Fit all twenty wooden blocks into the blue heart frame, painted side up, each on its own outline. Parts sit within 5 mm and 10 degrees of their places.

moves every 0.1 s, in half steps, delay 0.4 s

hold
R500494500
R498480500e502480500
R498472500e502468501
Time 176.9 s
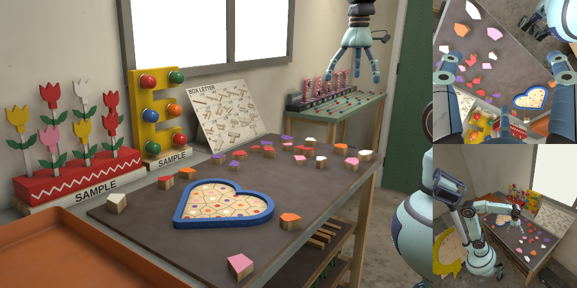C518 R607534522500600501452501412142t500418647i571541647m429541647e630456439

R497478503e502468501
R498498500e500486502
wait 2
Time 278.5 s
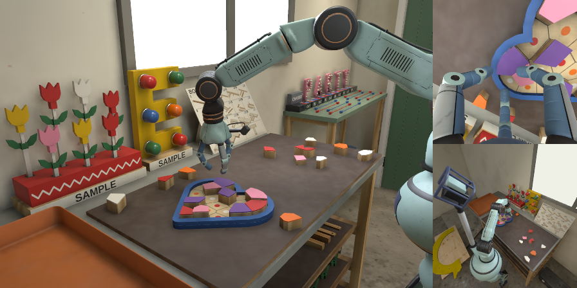C518 R501595493509599513435515425045t500469646i526515646m474515646e572499472

R585496593499514502500
R585498593499514502500
R583498594499514502500
R583500594497514503500
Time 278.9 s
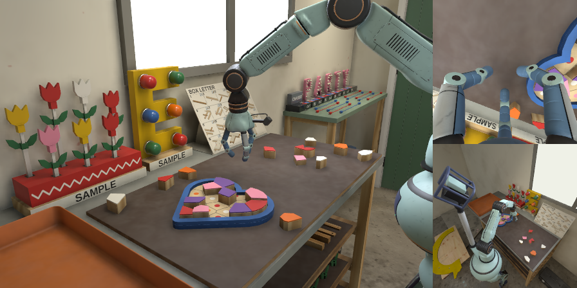C518 R520593513507599511427512432046t500469647i527515647m473515647e584486483

R583502594497514503500
R585504593499514502500
R586504595499514502500
R583504594499514502500
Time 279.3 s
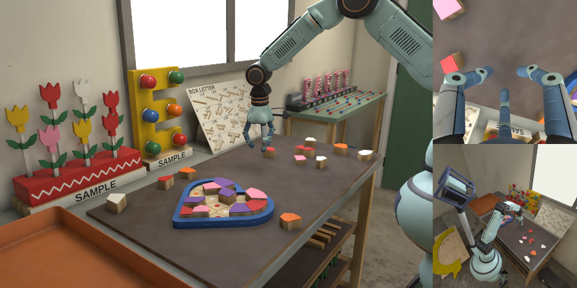C518 R538593534505600508420509440046t500469647i527515647m473515647e594480492

R584506595499514502500
R583508592499514502500
R585510593499514502500
R583512594499514502500
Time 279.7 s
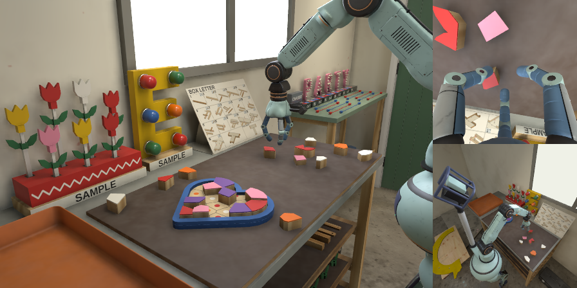C518 R557594554503600505414505449046t500469647i527515647m473515647e604478502

R583514594499514502500
R583520592499514502500
R578524587499514502500
R567526575498512500500
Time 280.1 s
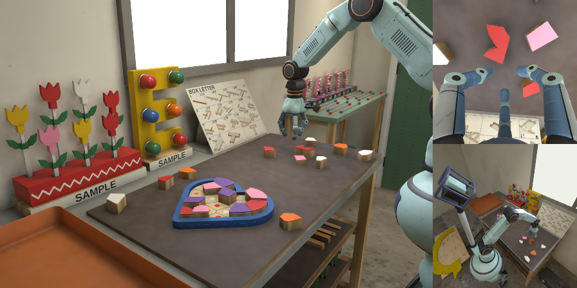C518 R575596574501600503409502458046t500469647i527515647m473515647e612481513

R555528561500510500500
R536526539500508500500
R517520521500506502500
R506510507
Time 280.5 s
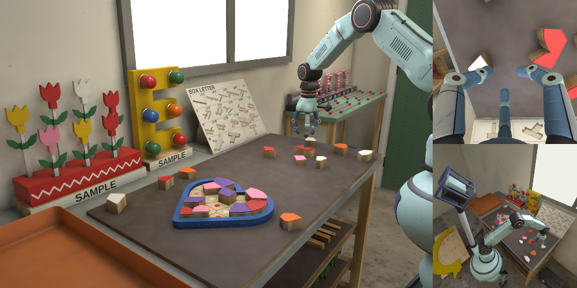C518 R593600594500600501405500467046t500469647i527515647m473515647e620488525

hold
hold
R500500500
hold
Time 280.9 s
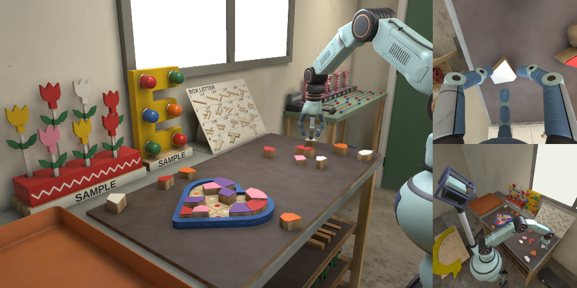C518 R600605601499600500404499473046t500469647i527515647m473515647e624496532

R500502502
R499508504500498500500
R497512505
R499516502
R500516500
R500514500
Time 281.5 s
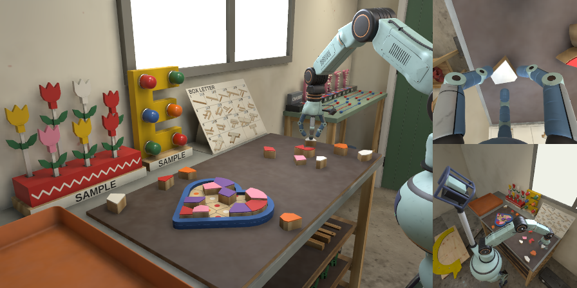C518 R600605601499600500404499473046t500469647i527515647m473515647e624496532

R500508500
hold
hold
Rt500506500i495498500m505497500
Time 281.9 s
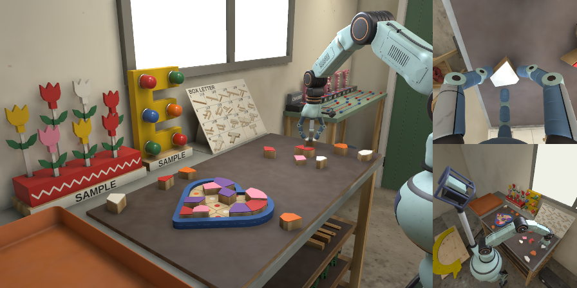C518 R599608602499600500404499472046t500469647i527515647m473515647e623498533

hold
Rt500506500i495497500m505497500
Rt500506500i495497500m505497500
Rt500502499i498498499m503499499
Rt500505498i493496497m507496497
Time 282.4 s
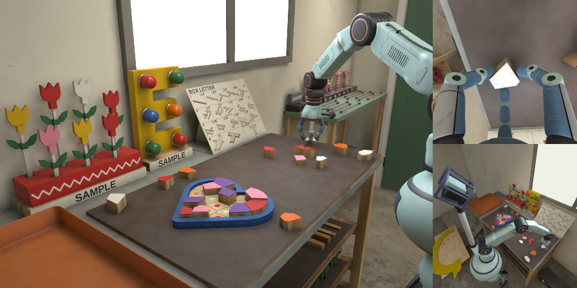C518 R599609602499600500404499472044t500470647i526515647m473515647e623499534

Rt500506497i492495496m508495496
Ri493496497
Rm507496497
hold
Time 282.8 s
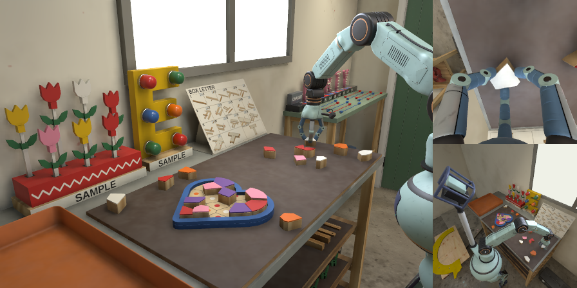C518 R599609602499600500404499472036t500475647i523513647m477513647e623498533

hold
R500480500500502498500
R497458495
R480440468500506500500
R461434437500508498500
R442442411500510498500
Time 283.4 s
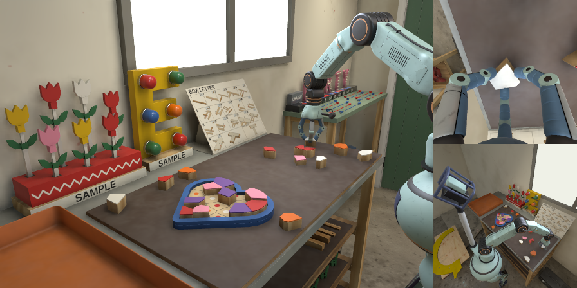C518 R599609602499600500404499472035t500475647i522513647m478513647e623499534

R433460397500510498500
R429472391500508498500
R429478391498508499500
R429482389498510499500
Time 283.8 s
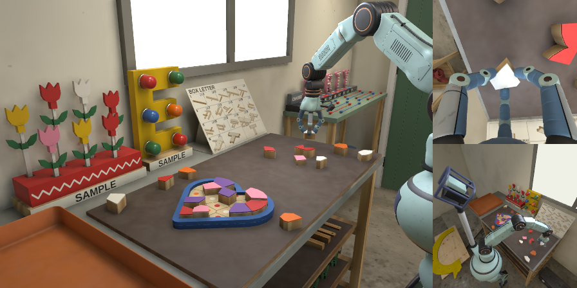C518 R595598595500600500403500476035t500475647i522513647m478513647e622489527

R429486391498510499500
R429490391498508499500
R429492389498508499500
R429492389498510499500
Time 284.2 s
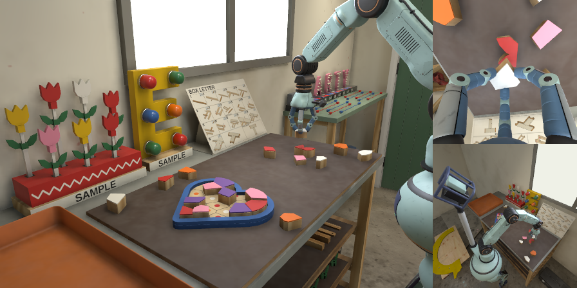C518 R580591572501600501402501482035t500475647i522513647m478513647e616477512

R429494389498510499500
R427496392500508498500
R427498392500508498500
R429498389498510500500
